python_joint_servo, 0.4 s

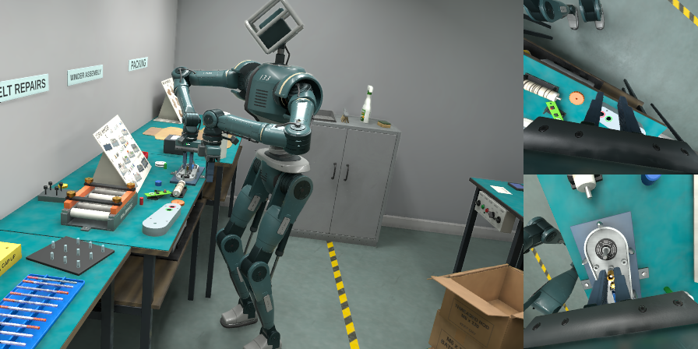R joints 85 41 -120 120 -112 64 25, 334 -155 54, 0 0 -100, 87 -50 0, 13. L joints 59 56 -69 116 -107 93 -137, 398 239 144, 0 0 -100, 23 97 0, 27. Torso joints 456. Base. Camera 991 1621 644, -48 -82 -30, -88 47 12
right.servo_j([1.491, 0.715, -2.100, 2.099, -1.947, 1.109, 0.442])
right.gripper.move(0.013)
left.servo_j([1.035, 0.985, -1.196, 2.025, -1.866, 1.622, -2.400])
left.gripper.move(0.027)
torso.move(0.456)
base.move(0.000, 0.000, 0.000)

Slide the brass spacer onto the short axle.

right.servo_j([1.469, 0.706, -2.106, 2.081, -1.966, 1.096, 0.444])
right.gripper.move(0.008)
